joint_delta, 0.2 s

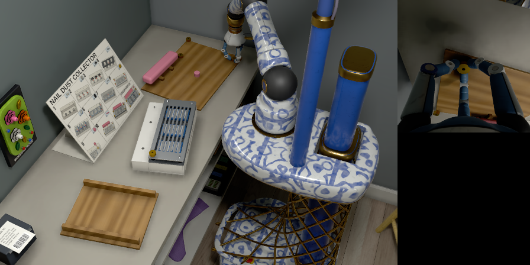R joints 55 65 -4 68 4 47 -130, 379 -493 28, 0 -2 -100, 33 94 -2, 19, tips 0 -18 146, 15 8 146, -16 9 146. Torso joints 580. Base. Camera -212 1313 1462, 28 -65 -71, -92 -38 -1

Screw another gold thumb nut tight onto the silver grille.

R497459506548492492484485t500511495i485492492m515490492 B500500500
